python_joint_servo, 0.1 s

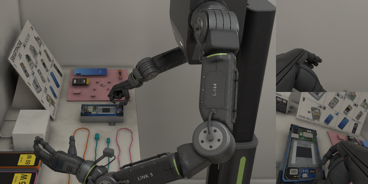R joints -41 21 -7 120 -21 -46 74, 286 -260 41, 17 17 -97, 80 -60 3, 8, tips 15 25 90, 15 53 93, 5 37 58, -8 34 51, -18 34 46. L joints 6 48 -31 78 19 47 114, 510 271 249, 30 -94 17, -91 -34 -23, 81, tips 13 10 103, 18 -89 104, 3 -89 105, -11 -90 102, -24 -88 86. Torso joints 879. Base. Camera 450 1328 971, -13 -87 -48, -99 14 3
right.servo_j([-0.711, 0.363, -0.120, 2.096, -0.367, -0.807, 1.291])
right.gripper.move(0.008)
right.move_thumb(0.015, 0.025, 0.090)
right.move_index(0.015, 0.053, 0.093)
right.move_middle(0.005, 0.037, 0.058)
right.move_ring(-0.008, 0.034, 0.051)
right.move_little(-0.018, 0.034, 0.046)
left.servo_j([0.102, 0.846, -0.544, 1.363, 0.331, 0.820, 1.994])
left.gripper.move(0.081)
left.move_thumb(0.013, 0.010, 0.103)
left.move_index(0.018, -0.089, 0.104)
left.move_middle(0.003, -0.089, 0.105)
left.move_ring(-0.011, -0.090, 0.102)
left.move_little(-0.024, -0.088, 0.086)
torso.move(0.879)
base.move(0.000, 0.000, 0.000)

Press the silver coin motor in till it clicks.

right.servo_j([-0.689, 0.371, -0.140, 2.143, -0.358, -0.942, 1.235])
right.move_thumb(0.015, 0.026, 0.090)
right.move_index(0.015, 0.054, 0.092)
right.move_middle(0.005, 0.037, 0.061)
right.move_ring(-0.008, 0.034, 0.053)
right.move_little(-0.018, 0.034, 0.047)
